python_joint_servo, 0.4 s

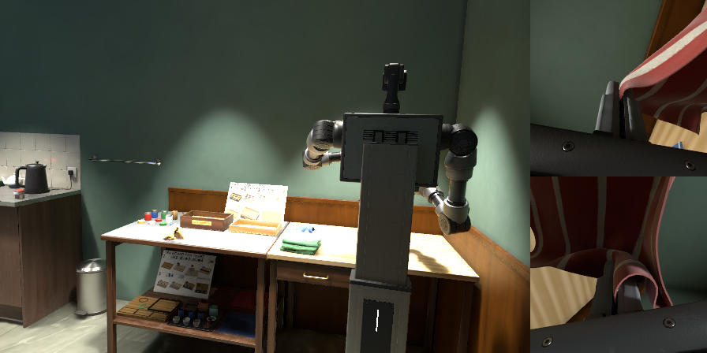R joints 17 7 -22 116 3 -69 -78, 620 -142 1148, 86 17 -47, 46 9 88, 2. L joints 68 21 -79 116 -9 -90 2, 625 41 1275, 95 -9 -30, -30 -5 -95, 2. Torso joints 943. Base. Camera -1503 40 1423, 95 29 -12, 29 -96 3
right.servo_j([0.296, 0.118, -0.379, 2.027, 0.056, -1.203, -1.365])
right.gripper.move(0.002)
left.servo_j([1.184, 0.366, -1.376, 2.031, -0.164, -1.567, 0.037])
left.gripper.move(0.002)
torso.move(0.943)
base.move(0.000, 0.000, 0.000)

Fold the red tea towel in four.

right.servo_j([0.295, 0.118, -0.378, 2.028, 0.054, -1.202, -1.365])
right.gripper.move(0.004)
left.servo_j([1.063, 0.506, -1.318, 2.109, -0.160, -1.467, -0.016])
left.gripper.move(0.004)
